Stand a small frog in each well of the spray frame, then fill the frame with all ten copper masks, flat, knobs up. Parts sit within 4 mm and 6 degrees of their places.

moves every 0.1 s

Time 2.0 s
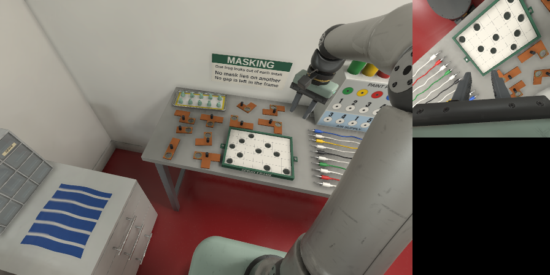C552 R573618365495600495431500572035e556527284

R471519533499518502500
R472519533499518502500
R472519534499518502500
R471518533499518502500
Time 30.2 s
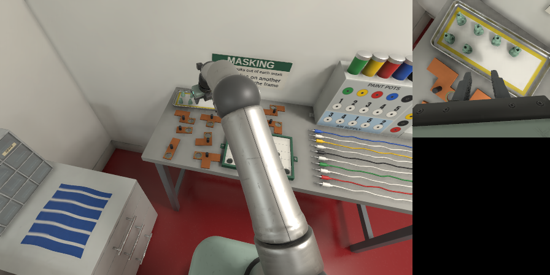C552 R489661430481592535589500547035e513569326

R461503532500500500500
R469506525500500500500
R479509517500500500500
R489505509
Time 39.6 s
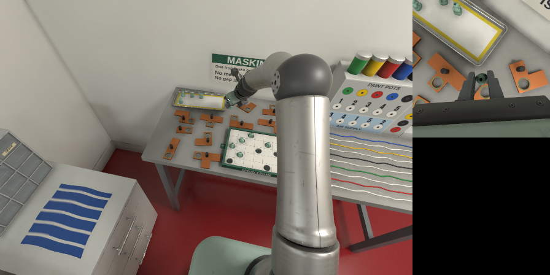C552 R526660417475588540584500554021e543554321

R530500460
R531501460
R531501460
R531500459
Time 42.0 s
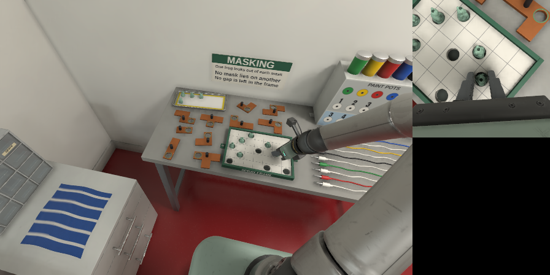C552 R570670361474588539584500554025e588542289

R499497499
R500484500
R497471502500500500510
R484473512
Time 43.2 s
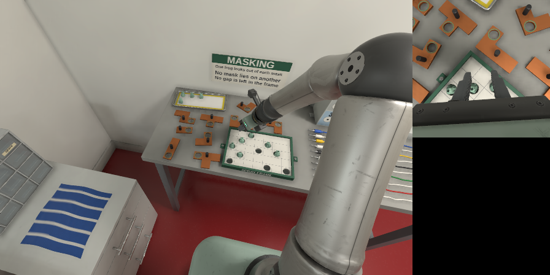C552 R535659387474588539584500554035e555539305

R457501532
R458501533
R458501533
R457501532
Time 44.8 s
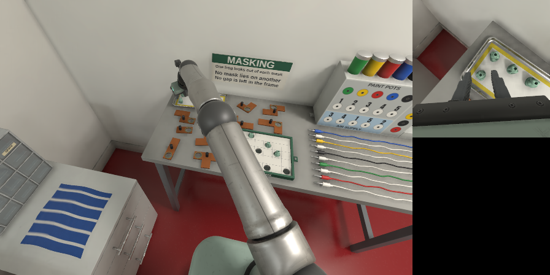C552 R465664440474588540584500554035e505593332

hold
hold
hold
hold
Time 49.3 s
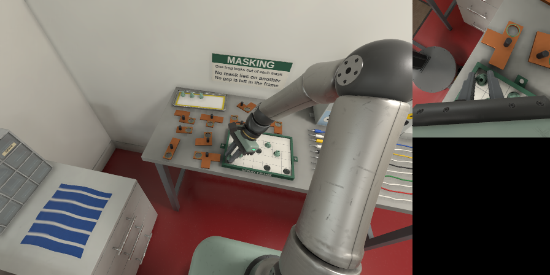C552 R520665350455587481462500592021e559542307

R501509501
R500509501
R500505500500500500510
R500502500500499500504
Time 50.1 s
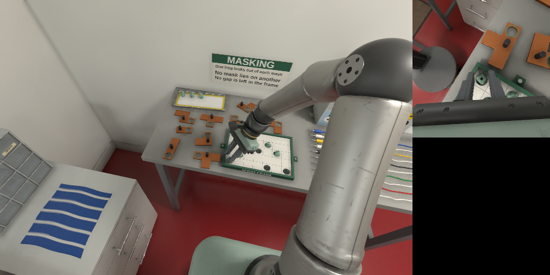C552 R520662351455587481462500592032e559541306

R491483532500514500500
R487493541500517501500
R487499543500518501500
R487502544500518501500
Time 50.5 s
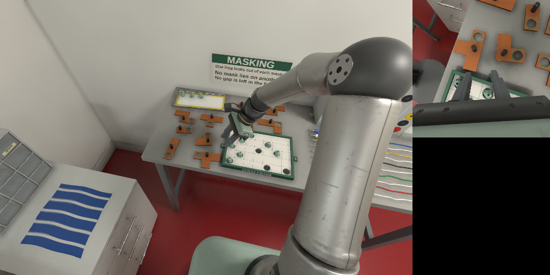C552 R515658367451587492485500599035e556542308

R487502544500518501500
R487502544500518501500
R487502545501518501500
R487502544501518501500
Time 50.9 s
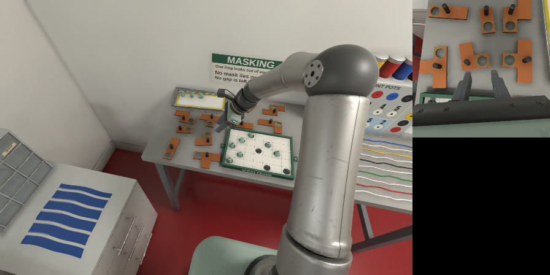C552 R509658386450586506512501599035e551549316

R487502544501518501500
R487502544501518501500
R488502544501518501500
R487501544501518501500
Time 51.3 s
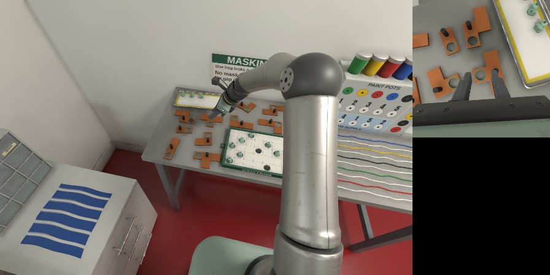C552 R503659406452585520539501592035e544556322

R487501545501518500500
R487502544501518500500
R487502544501518501500
R488502544501518501500
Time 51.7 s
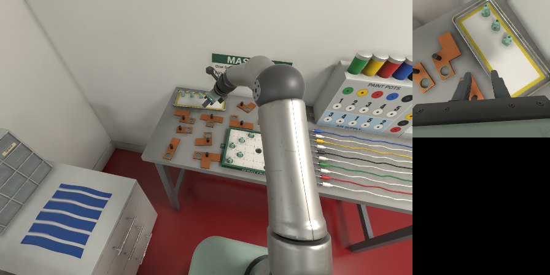C552 R497660425458585532562501578035e533565328

R488502545501518500500
R488503545502519500500
R488504542502517500500
R490507534501512500500
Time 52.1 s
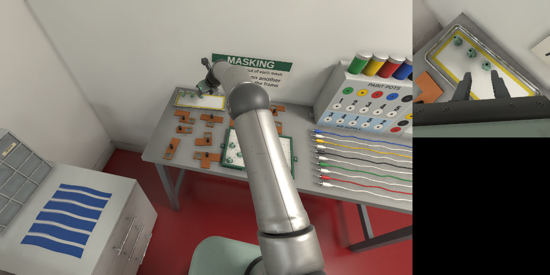C552 R492661444468584543581500559035e521582334

R493510524501506500500
R498507512501503500500
R500502504
hold
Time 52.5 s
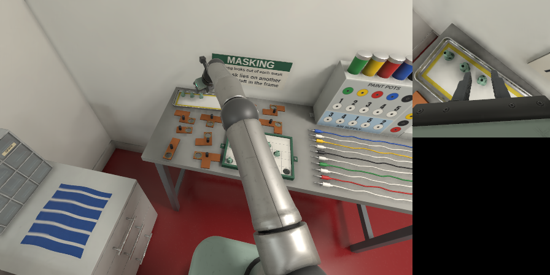C552 R490664451470584546584500554035e519594337

R500501500
R500502500
R500508500
R500516500
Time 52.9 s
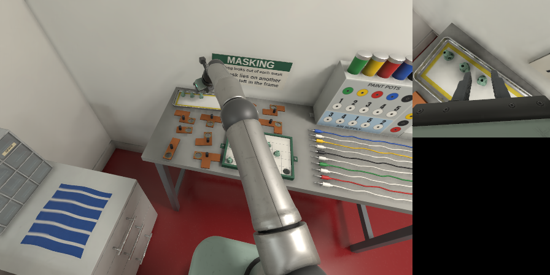C552 R490665451471584546584500554035e519594337

R500517500
R500513500
R501508499
hold
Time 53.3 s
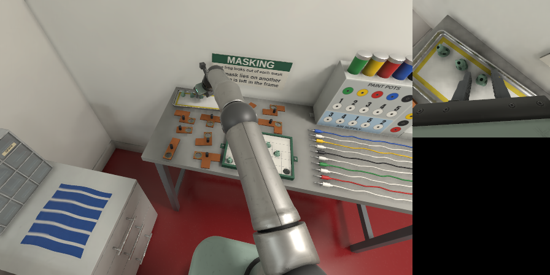C552 R490671451470584546584500554035e520597337

hold
R500499501500500500481
hold
R500500500
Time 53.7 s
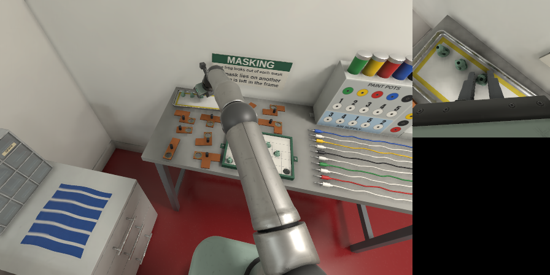C552 R490671451471584546584500554021e520598337

hold
R500498500500500500495
R500487500
R501475498
R509473487
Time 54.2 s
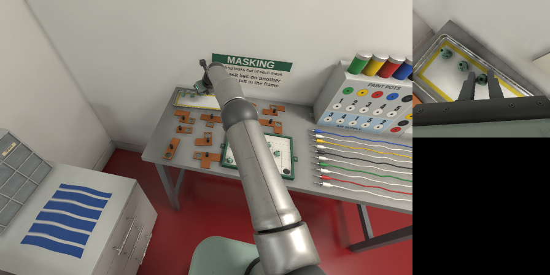C552 R490665450470584546584500554021e520593337

R519480474
R526488464
R529496458
R530501455
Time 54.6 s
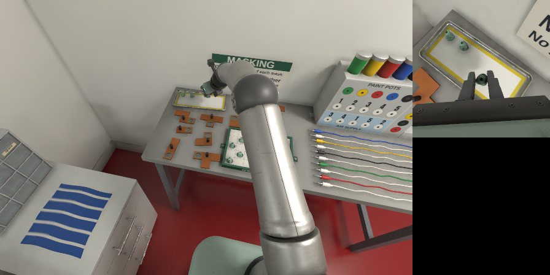C552 R501660436470583547584500554021e525569329

R531501455
R531501456e534466481
R531501456
R532501456
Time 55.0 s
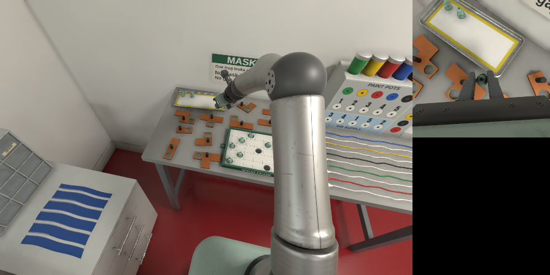C552 R514660417471584547584500554021e540553320

R531501456
R531501456
R531501457
R531501457
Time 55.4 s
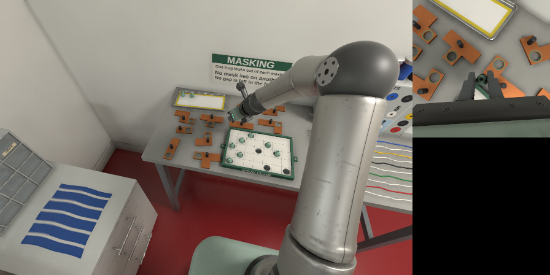C552 R528660397471584546584500554021e557544310

R531501457
R531500457
R530501457
R530503457
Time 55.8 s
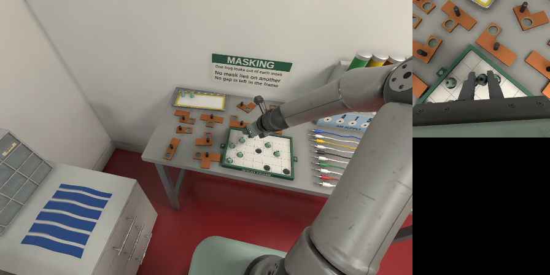C552 R542660378471584546584500554021e575540297

R528506460
R521512471
R512516483
R506512493
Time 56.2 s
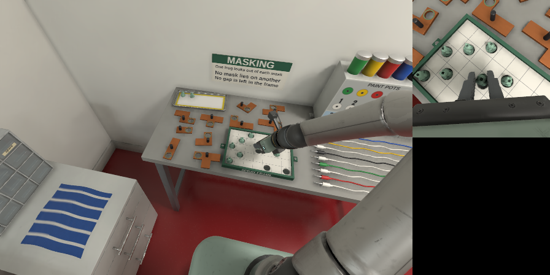C552 R551665365470584546584500554021e590543288

R502504498
hold
hold
R500506500
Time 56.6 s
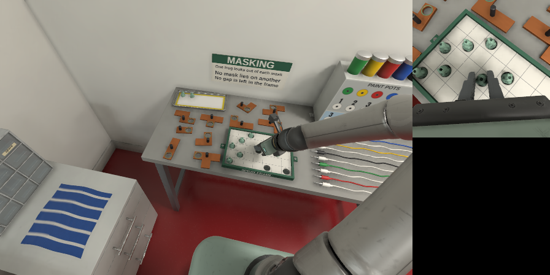C552 R551666365470584546584500554021e591544288

R500512500
R500511500
R500506500500500500510
R500502500500500500504
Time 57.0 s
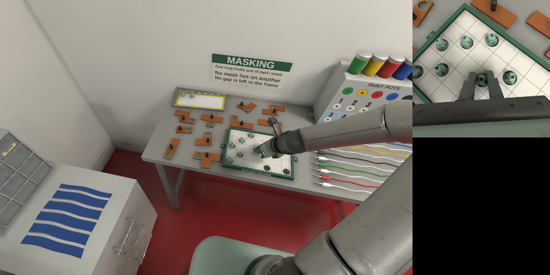C552 R551670364470584546584500554024e595548290

hold
hold
R500497500
R500484500
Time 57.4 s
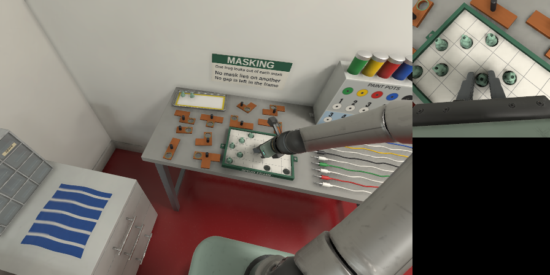C552 R551669364470584546584500554025e595548290

R498471502500500500510
R488473513
R478483527501500500500
R471493536
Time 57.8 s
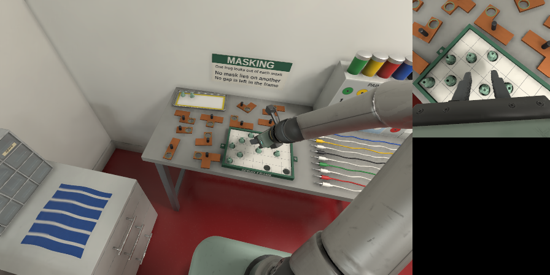C552 R546659370470583546584500554035e581538290

R469498538501500501500
R467501539
R468501539501500500500
R467501539501500500500
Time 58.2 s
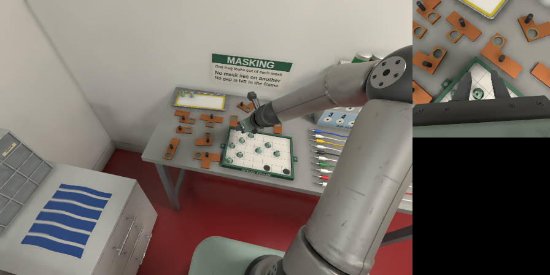C552 R532659387469583547584500554035e566541303

R467501539501500501500
R467501539502500501500
R467501539e468516522
R468501539e466518521
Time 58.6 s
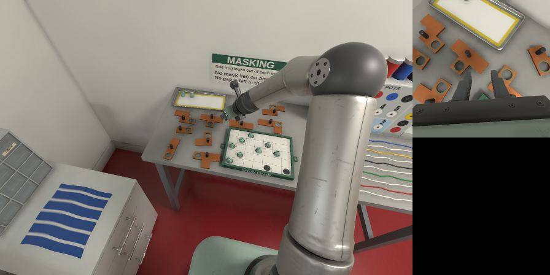C552 R518659405468582548584500554035e551547314

R468501540501500500500e464519520
R468501539502500501500e464521519
R467501539e465524517
R468501539
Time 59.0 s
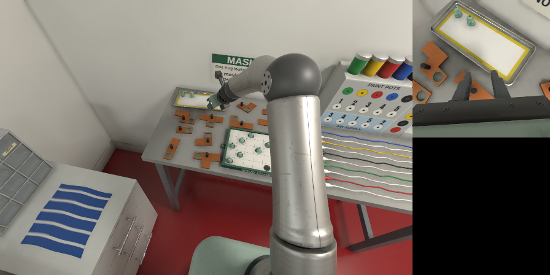C552 R503660422468581549584500555035e534557323

R468501539501501500500
R468502539502501501500
R468502540
R470502539502500501500
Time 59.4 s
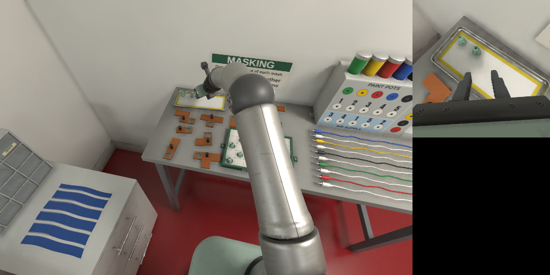C552 R489661440467580550584500554035e520573330

R470503536
R478507529
R485510519
R494506510
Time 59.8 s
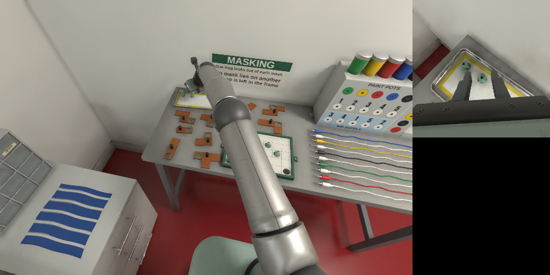C552 R478663452467579551584500554035e514595335

hold
hold
R500500500
R500502500
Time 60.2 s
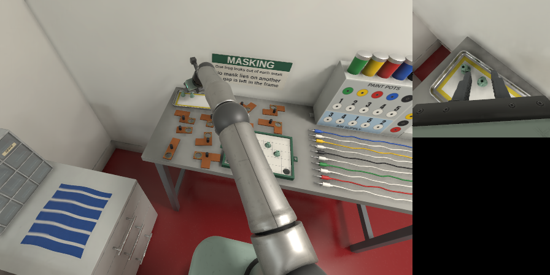C552 R478664452467579551584500554035e514596336

R500508500
R501516500
R500517500
R500513500
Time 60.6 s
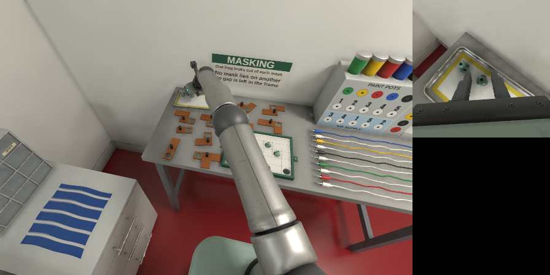C552 R478669452467579551584500554035e514599336

R501508500
hold
hold
R500500500500500500481
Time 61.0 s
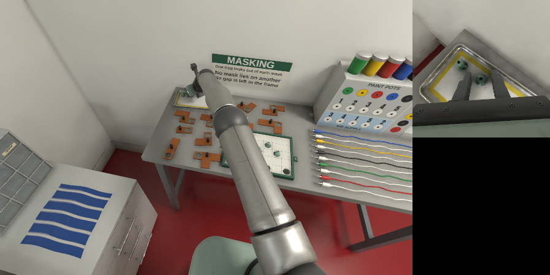C552 R478671452467579552584500554035e514601336

R500500500
hold
hold
R500497500
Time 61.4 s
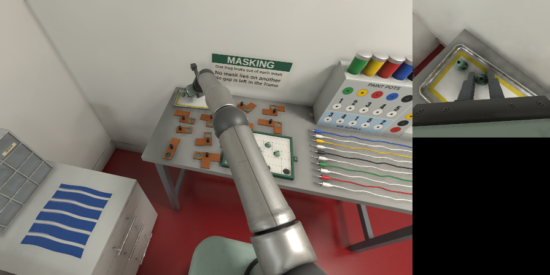C552 R478671452467579552584500554022e514601336

R500486500500500500493
R501475498500500500504
R510474489
R520480477
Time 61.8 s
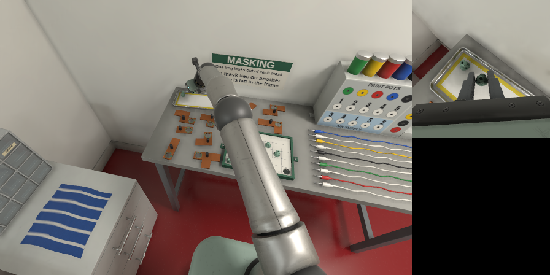C552 R481662449467579552584500554022e515591335

R528488467
R532496462
R534501460
R534501460
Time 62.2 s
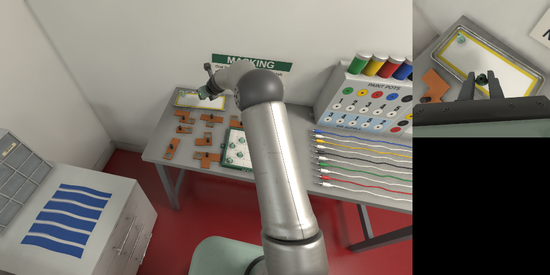C552 R495659433467579552584500554022e525567328

R534501460
R534501460
R534501460
R534501460
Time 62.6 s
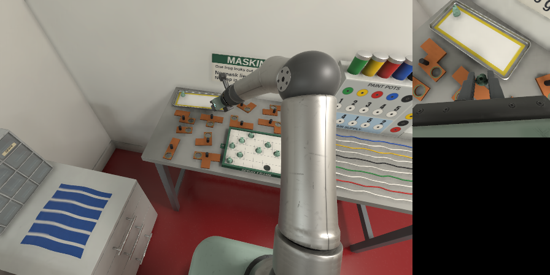C552 R510659415467579552584500554022e543553320

R534501461
R534501461
R533501461
R533501461
